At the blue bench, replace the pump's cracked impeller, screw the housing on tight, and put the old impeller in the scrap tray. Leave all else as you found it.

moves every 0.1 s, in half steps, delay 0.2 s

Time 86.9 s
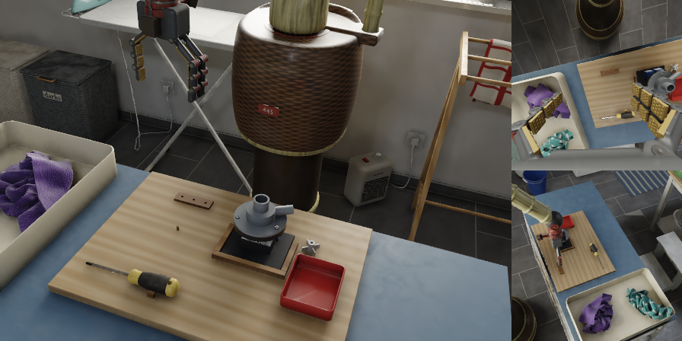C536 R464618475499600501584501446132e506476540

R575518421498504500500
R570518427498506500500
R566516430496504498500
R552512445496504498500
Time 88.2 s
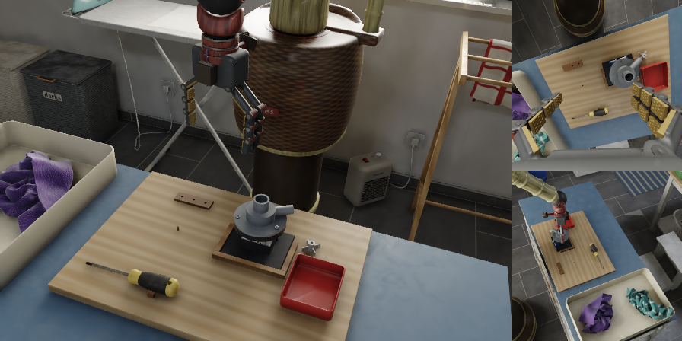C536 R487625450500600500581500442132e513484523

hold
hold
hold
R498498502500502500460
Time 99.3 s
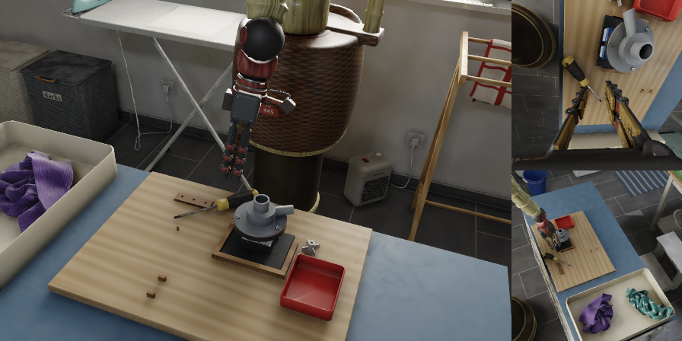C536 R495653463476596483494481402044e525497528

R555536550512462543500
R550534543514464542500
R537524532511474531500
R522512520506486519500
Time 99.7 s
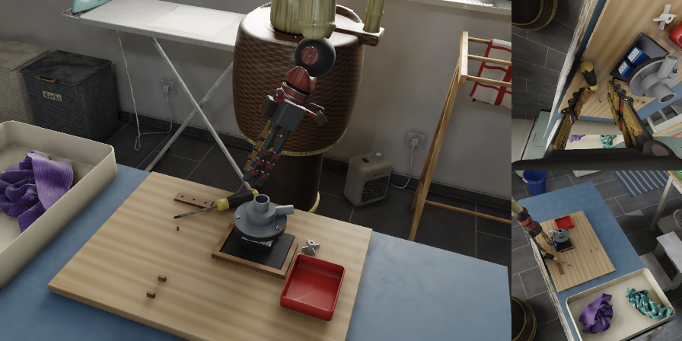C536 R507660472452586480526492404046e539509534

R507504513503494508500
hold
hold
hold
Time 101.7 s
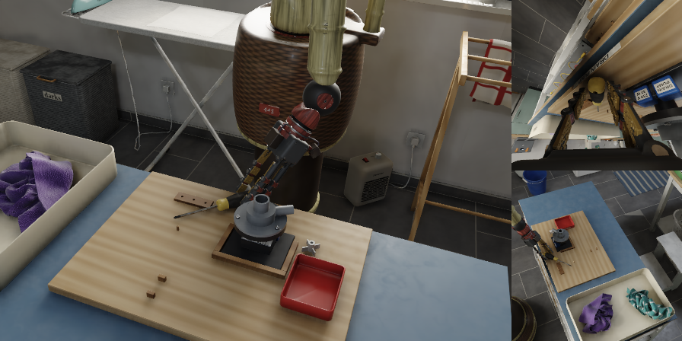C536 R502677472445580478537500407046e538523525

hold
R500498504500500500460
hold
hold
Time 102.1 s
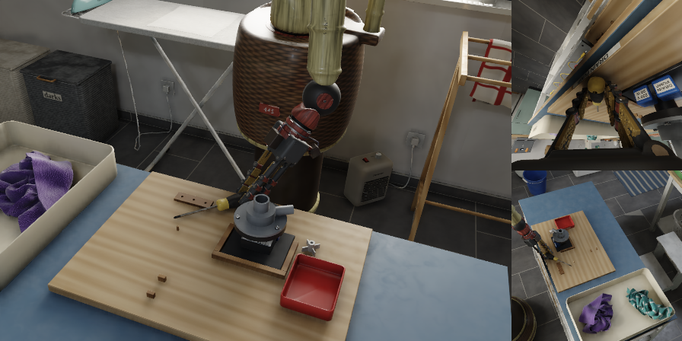C536 R501677472445580478537500407033e538523525

hold
R500496504
R498490504
R498482502
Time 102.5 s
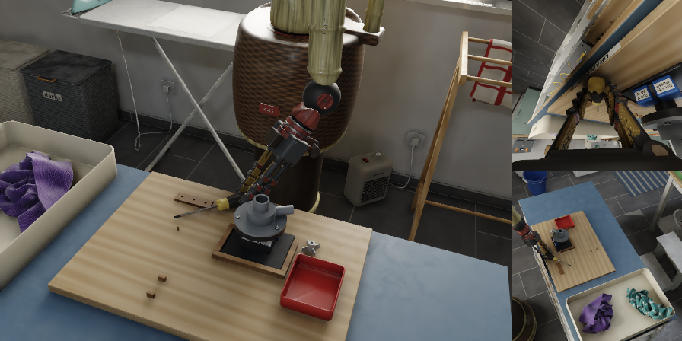C536 R502677472445580478537500407032e538523525

R498470500
R500466502
R500468502
R500474504
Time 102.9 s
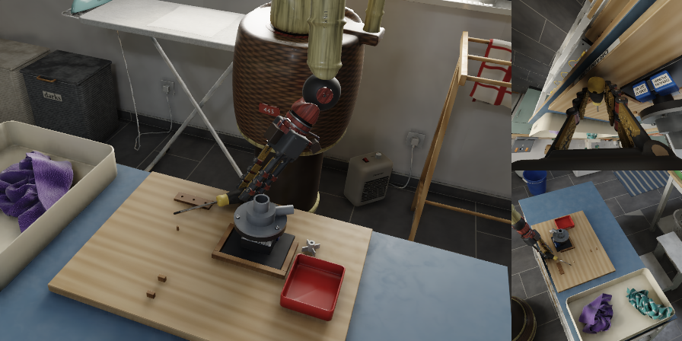C536 R502671472445580478537499407032e538519527

R498484502
R498492502
hold
hold
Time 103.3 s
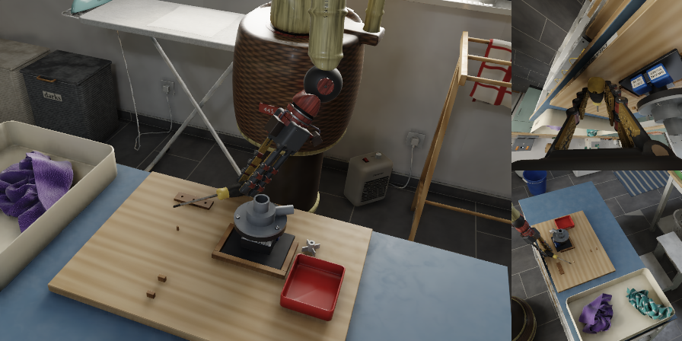C536 R501669472445580478537500407032e538517528

R503480490501506492500
R504460482502510480500
R503442470503514468500
R500436464504518462500
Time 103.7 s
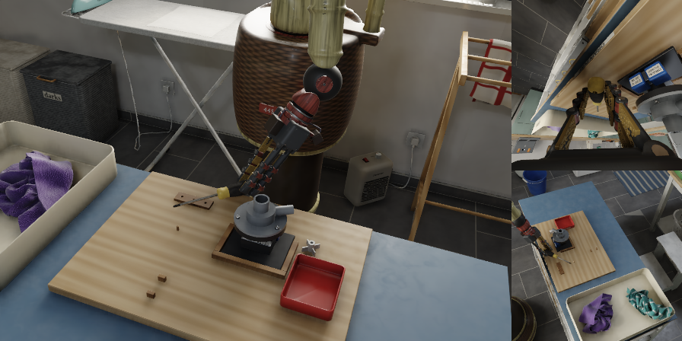C536 R502665470449584480533498406032e536512527

R496436459506518462500
R490440459508518465500
R488446459507518469500
R486450462507516471500
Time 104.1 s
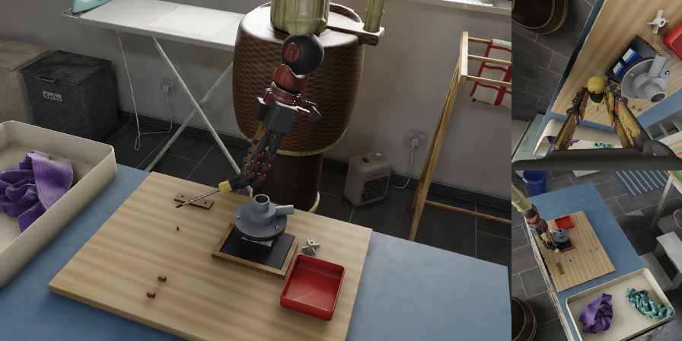C536 R501653462472595489520495402032e527495520

R483452466505516468500
R480452464502520464500
R474452459498524460500
R468456460491528455500
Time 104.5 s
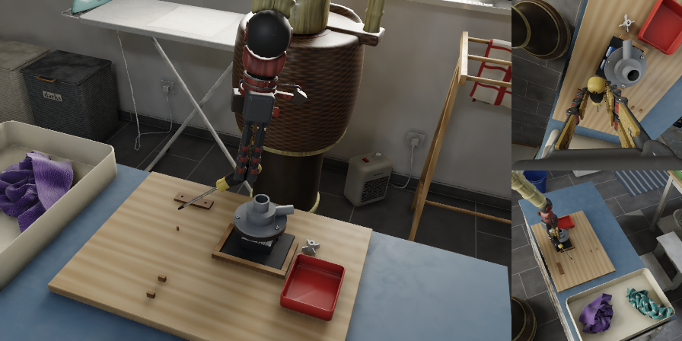C536 R497642452499600496503496400032e517489516

R459460472479530450500
R452466477475532447500
R446472482476534445500
R442480482480532444500
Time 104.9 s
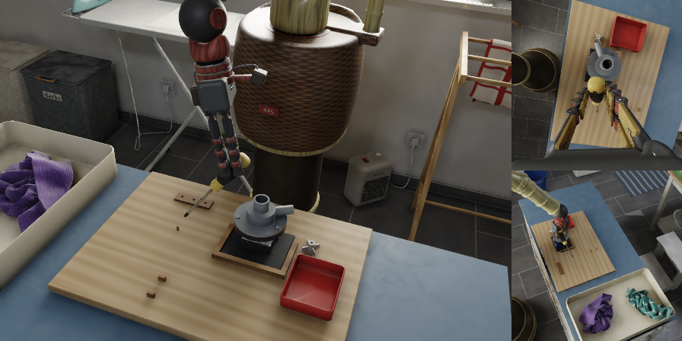C536 R489634446532592479477486404032e502490520

R437490483482530442500
R431498485484528440500
R431508489486526440500
R440518494489520449500
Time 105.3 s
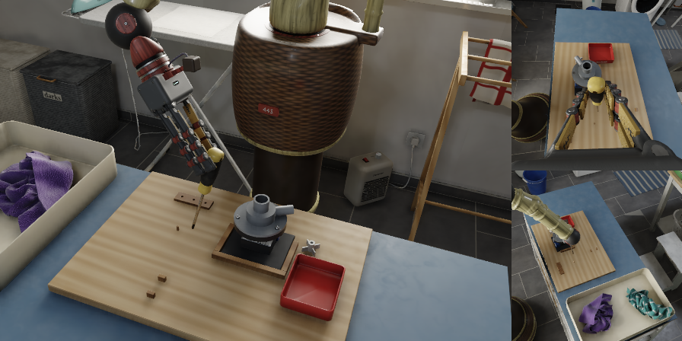C536 R477633442558572462455489412032e481503520

R456528499492514461500
R478532500496508477500
R498530500
R506522501
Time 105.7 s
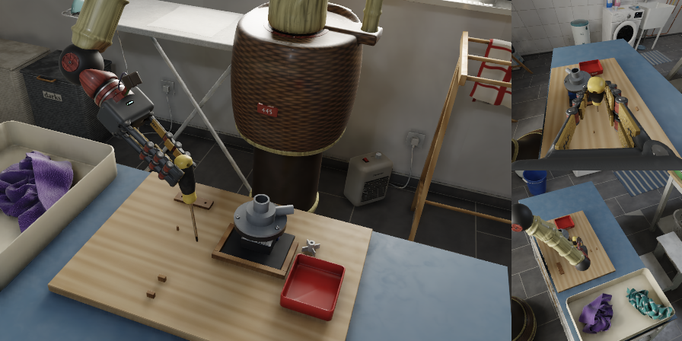C536 R466640441572549451444500417032e465521519

R506516503
R504516502
hold
hold
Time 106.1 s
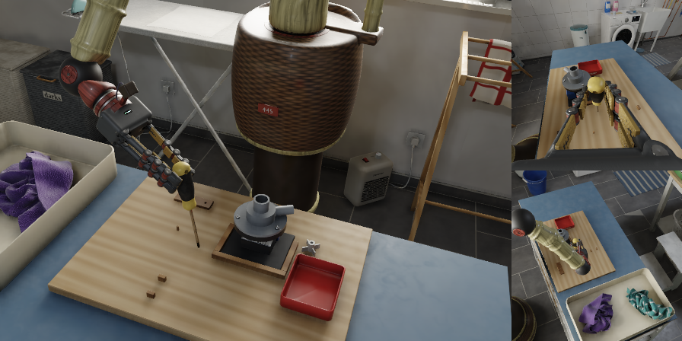C536 R466641441572548450444500417032e464525518

hold
R508514499505500509500
R510512499509500515500
R512512501512500521500
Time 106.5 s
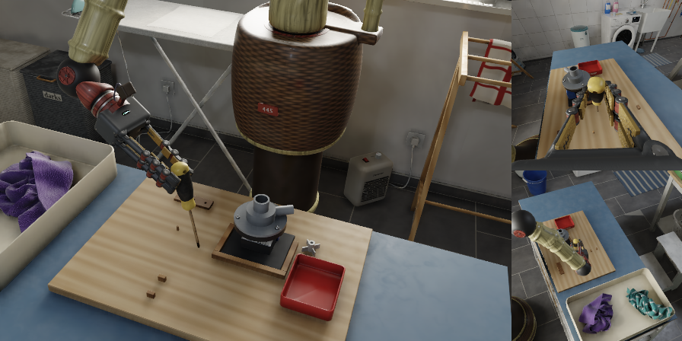C536 R466641441572549451444501417032e464525518

R514510503515500528500
R512510501521500530500
R512510499525500533500
R512510501525500533500
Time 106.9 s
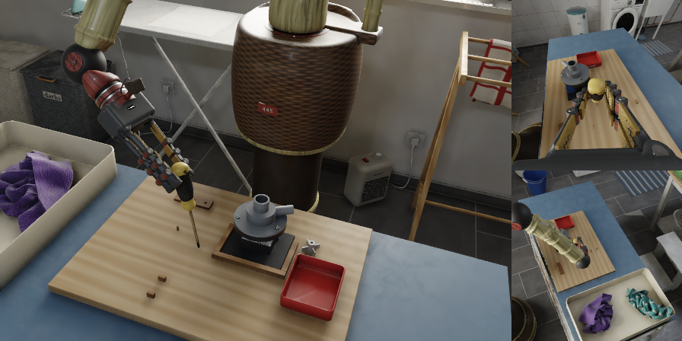C536 R466640440563565457444499417032e470515518

R512510503523500533500
R512510503523500533500
R514510501525500535500
R512510501525500535500
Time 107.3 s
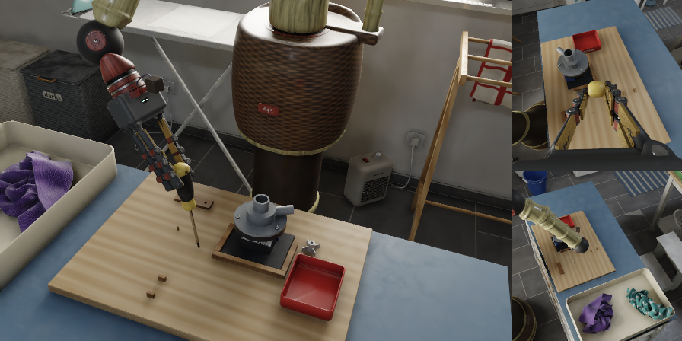C536 R467640440546583468444500417032e480506516

R512510503523500535500
R510510503521500532500
R510510505519498528500
R508512505516498522500
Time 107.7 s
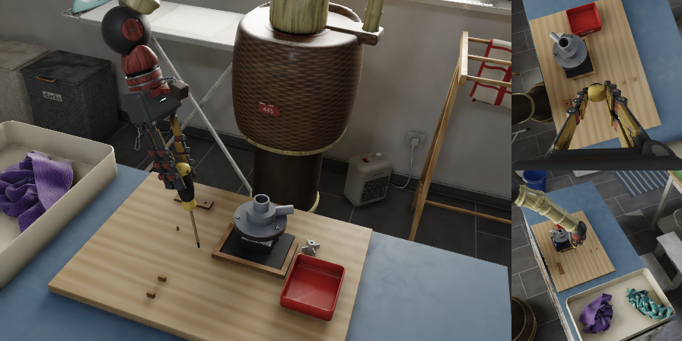C536 R469639439526595482443500418032e491499514

R506512505510500515500
R504512504507500509500
hold
hold
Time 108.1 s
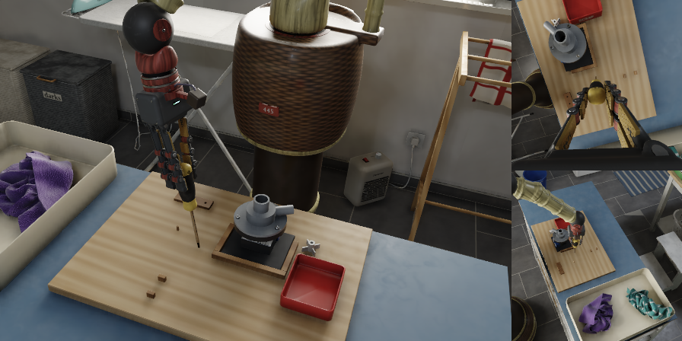C536 R469639438516598489444500417031e495498512

R501512508
R501510506
R501498506
R505482509502502504500
R515454508504510504500
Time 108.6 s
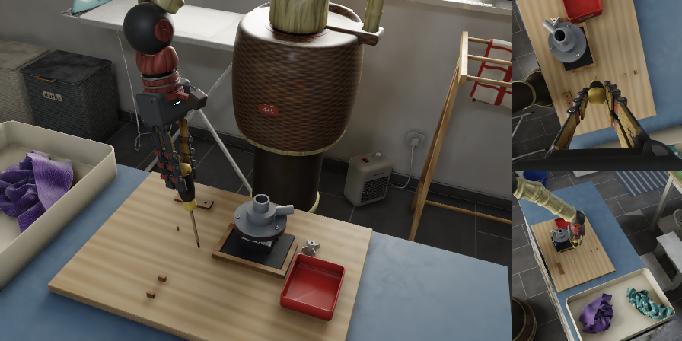C536 R469639438516598490444500417031e495498512

R525426509504520502500
R541410512506534503500
R551406515506544503500
R555406512508546503500
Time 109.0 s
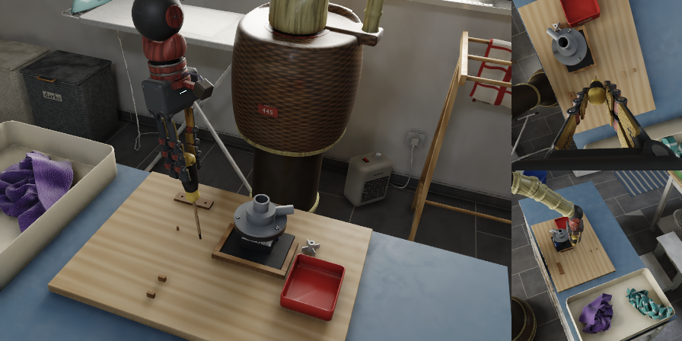C536 R473629440512599490435501424031e502488518

R557410512508548503500
R569430517506548505500
R579456518506548505500
R592486526504546504500
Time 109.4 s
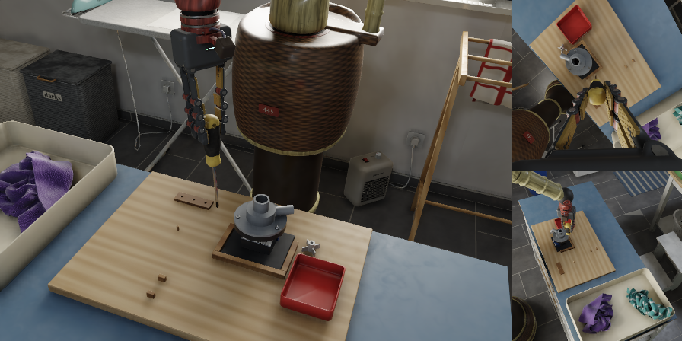C536 R488609443505600492410501456031e514477528

R592508526504544502500
R580516524502538502500
R561514516502530502500
R533506513500516500500
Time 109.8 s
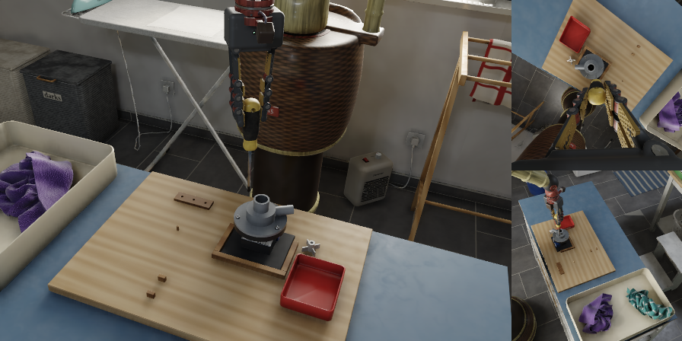C536 R505609447499600494401498483031e524474532

R507500507500506498500
hold
hold
hold
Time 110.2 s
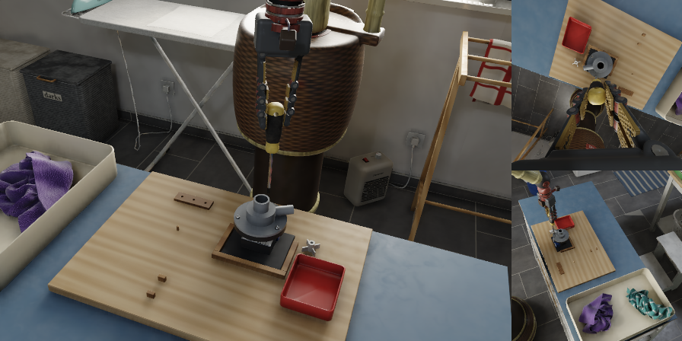C536 R511610448498600494400498494031e526473532

hold
R502494504
hold
R500496504
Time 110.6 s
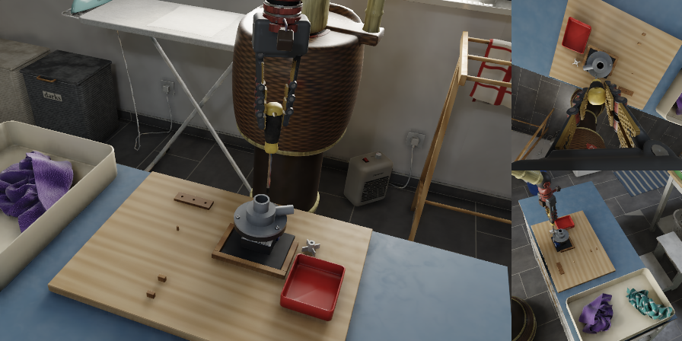C536 R511610448498600494400498494031e526473532

hold
hold
hold
R500516504
R499536506
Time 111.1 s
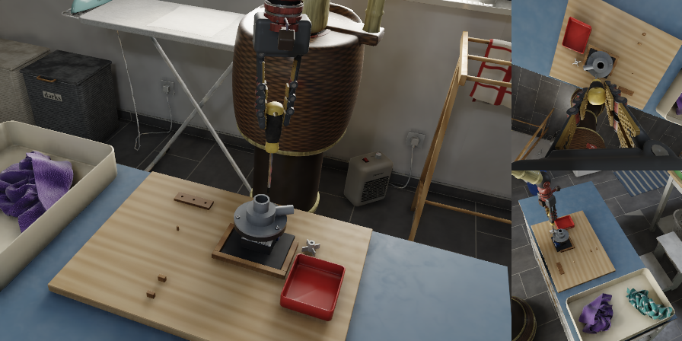C536 R512610448498600494400498494031e526473532

R499538506
R498526502500492500500
R496510502500454500500
R497504506498414502500
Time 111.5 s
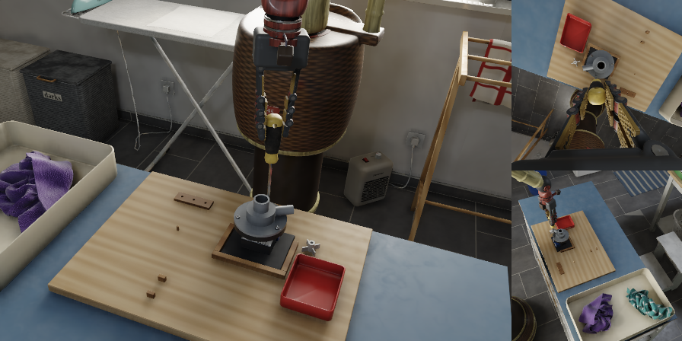C536 R512617448498600495400498492031e526476528

R497504506498396502500
R494504503498392500500
R494504499500388500500
R498504498500386502500
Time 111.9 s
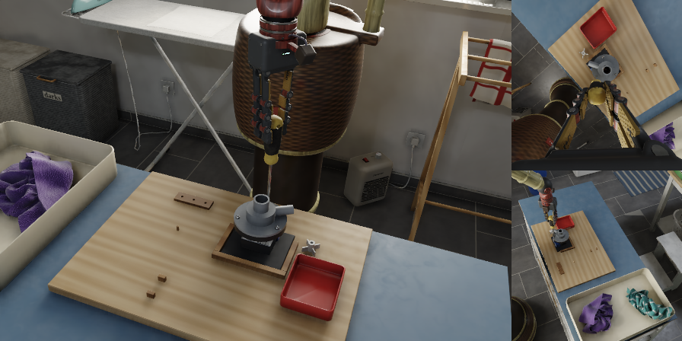C536 R511617448503600494430498429031e524477528

R498506498498384502500
R498502500496382500500
R498502502496406500500
R500502502496454500500
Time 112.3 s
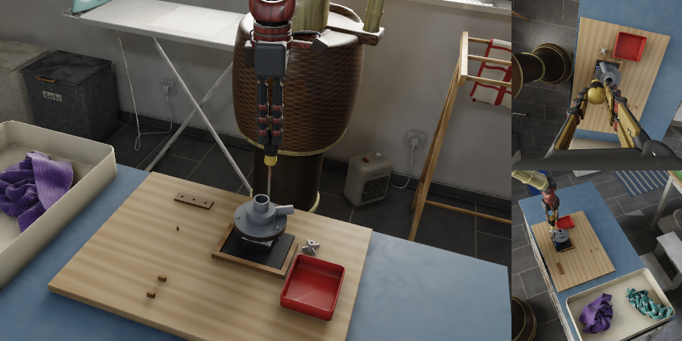C536 R510618447506600499517498402031e523479525

R500502500498488500500
hold
hold
R498504502498450498500
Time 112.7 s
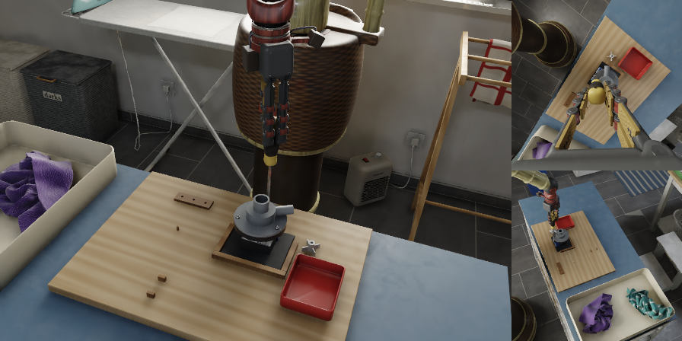C536 R510618447506600500529499404031e523479524

R500504502498400498500
R500504498500382498500
R504504498500380500500
R506504503498380500500
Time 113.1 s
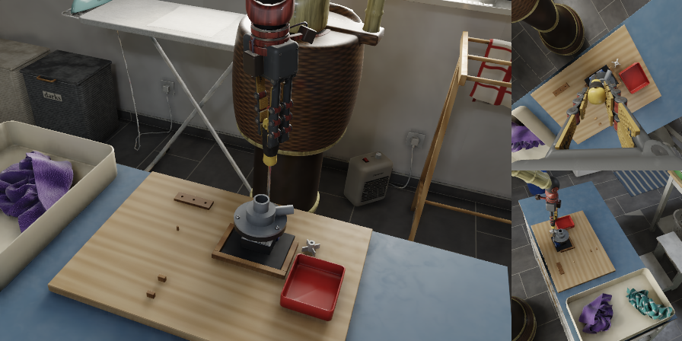C536 R510618446505600505583498445031e523481522

R505504507496380500500
R507504507498380500500
R506504505500380500500
R505504507500380500500
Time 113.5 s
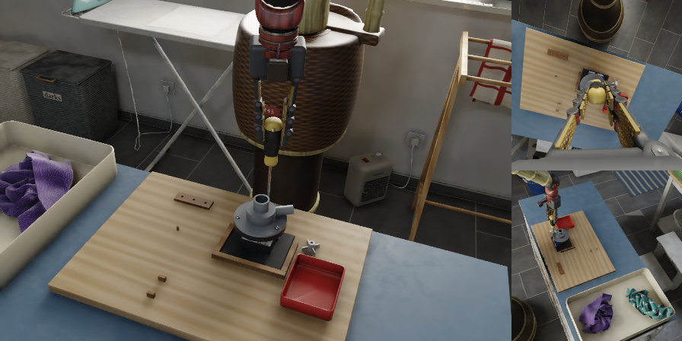C536 R512618446500600507598498519031e525481521

R501504506500380498500
R503504510498380500500
R503504510498380500500
R501504510498380500500
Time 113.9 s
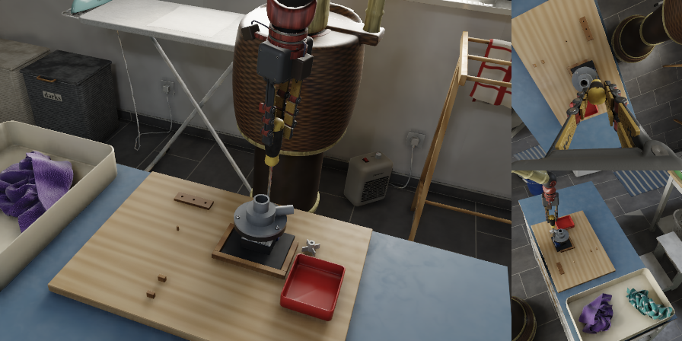C536 R513618446495600505546498589031e527480522

R501504508500380500500
R499504508500382500500
R497506510498384500500
R497506510498386500500
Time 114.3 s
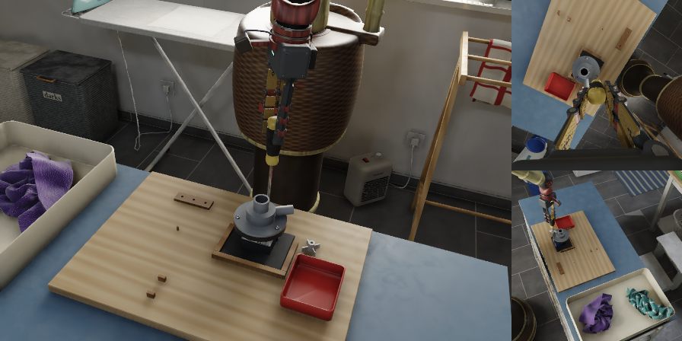C536 R513617448494600499451498587031e528478525

R495506508498390500500
R495506508498424500500
R497506506498468500500
hold
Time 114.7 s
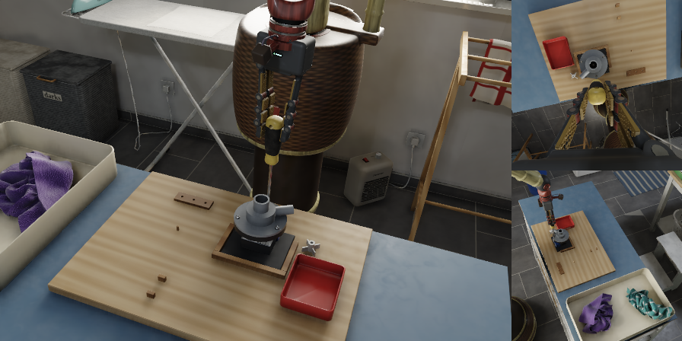C536 R512617448496600495409498541031e527477528

hold
R500494504
R500484504498506500500
R498482504498544498500
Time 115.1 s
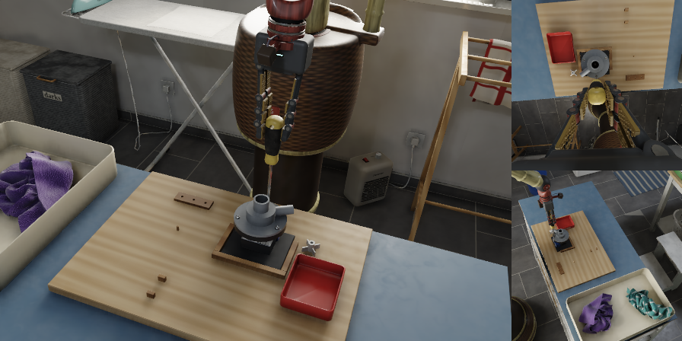C536 R512617448496600495408498539031e527477528

R504488504498586500500
R504494500500606500500
R504496498500612500500
R500496498500616500500
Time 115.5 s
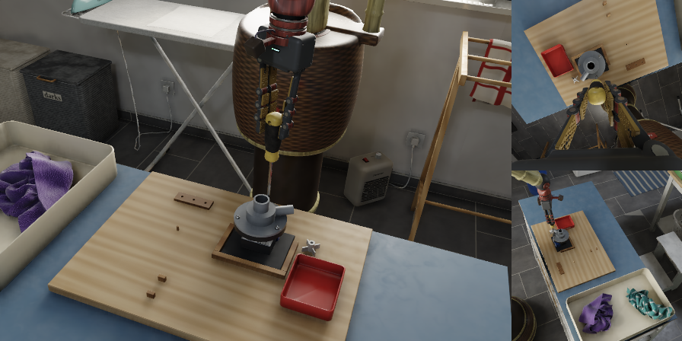C536 R513616448494600497440499580031e528477528

R498496498500618500500
R496496498500618498500
R494496499500620498500
R496496500500620500500
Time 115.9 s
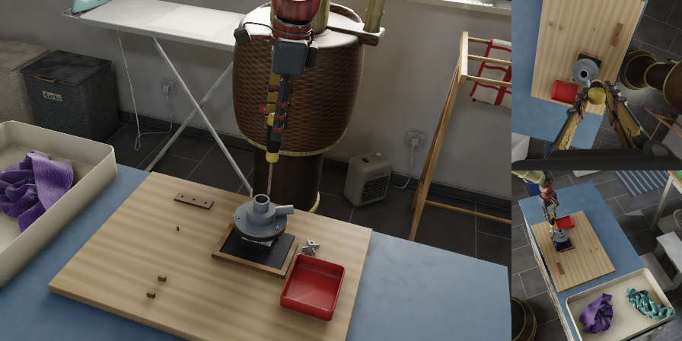C536 R513616447494600503523498597031e527479525

R496496500500620500500
R496496502500620500500
R494496501500618500500
R496496504500618500500
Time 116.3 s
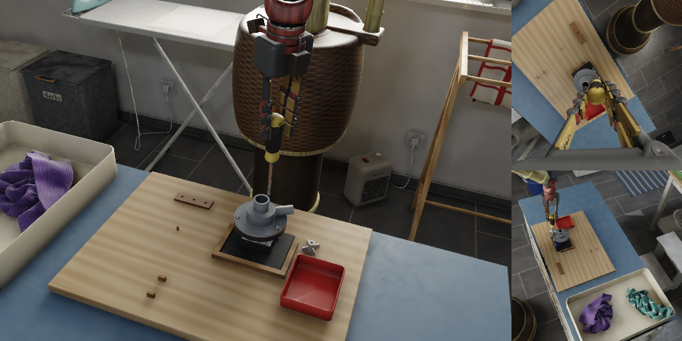C536 R512616446499600506591498542031e526480523

R496496504500620500500
R491496505500620498500
R491496507500620498500
R495496508500620500500
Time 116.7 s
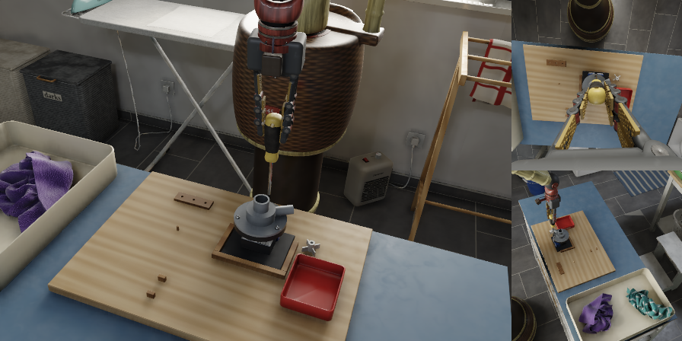C536 R511616446505600505590498456031e523480523

R497496508500618500500
R499496510500618500500
R499496508500620500500
R499496506502618500500
